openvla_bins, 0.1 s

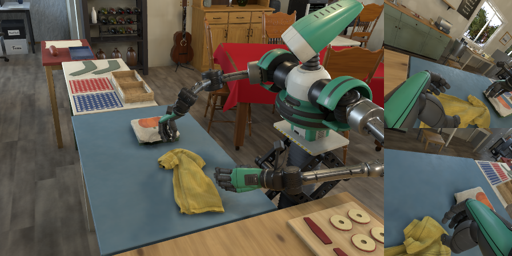R -97 46 1405, 7 92 38, -84 -15 52, 18, tips 12 30 124, 24 63 126, 3 63 126, -13 63 122, -27 65 109. L 120 135 1095, -35 -7 93, 93 -14 34, 59, tips 15 -10 124, 21 -84 125, 4 -84 125, -13 -84 121, -28 -87 109. Base. Camera 1596, 4 -89 -46

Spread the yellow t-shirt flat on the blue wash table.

125 134 132 124 130 126 112 128 126 128 127 131 128 128 130 128 127 131 128 128 129 128 128 128 128 128 128 128 158 128 128 128 128 128 128 128 128 128 128 128 128 128 128 128 128 128 128
